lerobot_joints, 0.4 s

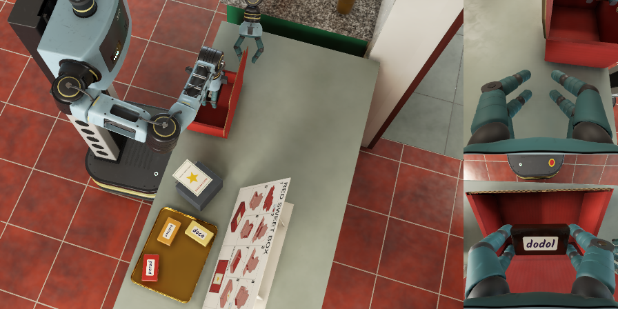R joints 80 13 -97 95 79 -81 -5, 404 24 108, 0 0 -100, 3 100 0, 81, tips 19 -49 131, 19 48 131, -19 48 131, -19 -49 131. L joints 34 54 -51 80 111 -62 6, 487 218 54, 8 -73 -68, -99 -11 0, 30, tips 18 23 131, 19 -23 131, -19 -23 131, -19 23 131. Torso joints 757. Base. Camera 657 -760 1685, -8 34 -94, 97 23 0
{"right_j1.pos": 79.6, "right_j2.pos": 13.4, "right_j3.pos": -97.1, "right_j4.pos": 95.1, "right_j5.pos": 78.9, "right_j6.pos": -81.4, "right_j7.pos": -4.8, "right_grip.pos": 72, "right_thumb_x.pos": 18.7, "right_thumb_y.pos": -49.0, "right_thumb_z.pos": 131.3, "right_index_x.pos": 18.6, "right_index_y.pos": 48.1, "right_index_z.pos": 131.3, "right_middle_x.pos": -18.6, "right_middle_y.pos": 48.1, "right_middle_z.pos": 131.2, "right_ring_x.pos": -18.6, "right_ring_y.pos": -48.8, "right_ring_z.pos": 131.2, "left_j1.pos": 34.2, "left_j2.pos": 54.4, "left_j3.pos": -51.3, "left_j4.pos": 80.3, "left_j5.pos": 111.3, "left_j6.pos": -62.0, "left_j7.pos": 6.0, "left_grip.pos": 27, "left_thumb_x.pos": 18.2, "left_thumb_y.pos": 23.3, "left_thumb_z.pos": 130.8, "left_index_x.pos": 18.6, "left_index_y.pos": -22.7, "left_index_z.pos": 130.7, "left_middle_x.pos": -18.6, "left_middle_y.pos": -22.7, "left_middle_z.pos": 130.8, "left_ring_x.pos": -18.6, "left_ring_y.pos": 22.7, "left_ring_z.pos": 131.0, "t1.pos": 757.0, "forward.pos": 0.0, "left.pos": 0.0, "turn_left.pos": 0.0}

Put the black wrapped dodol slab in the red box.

{"right_j1.pos": 78.1, "right_j2.pos": 12.4, "right_j3.pos": -100.9, "right_j4.pos": 94.0, "right_j5.pos": 70.6, "right_j6.pos": -77.3, "right_j7.pos": -3.1, "right_grip.pos": 59, "right_thumb_x.pos": 18.7, "right_thumb_y.pos": -44.5, "right_thumb_z.pos": 132.2, "right_index_x.pos": 18.6, "right_index_y.pos": 39.2, "right_index_z.pos": 131.9, "right_middle_x.pos": -18.6, "right_middle_y.pos": 39.2, "right_middle_z.pos": 131.8, "right_ring_x.pos": -18.6, "right_ring_y.pos": -39.4, "right_ring_z.pos": 131.9, "left_j1.pos": 34.2, "left_j2.pos": 54.4, "left_j3.pos": -51.3, "left_j4.pos": 80.3, "left_j5.pos": 111.3, "left_j6.pos": -62.0, "left_j7.pos": 6.0, "left_grip.pos": 27, "left_thumb_x.pos": 18.2, "left_thumb_y.pos": 23.5, "left_thumb_z.pos": 130.8, "left_index_x.pos": 18.6, "left_index_y.pos": -22.8, "left_index_z.pos": 130.6, "left_middle_x.pos": -18.6, "left_middle_y.pos": -22.6, "left_middle_z.pos": 130.7, "left_ring_x.pos": -18.6, "left_ring_y.pos": 23.5, "left_ring_z.pos": 130.9, "t1.pos": 757.0, "forward.pos": 0.1, "left.pos": 0.1, "turn_left.pos": 0.0}
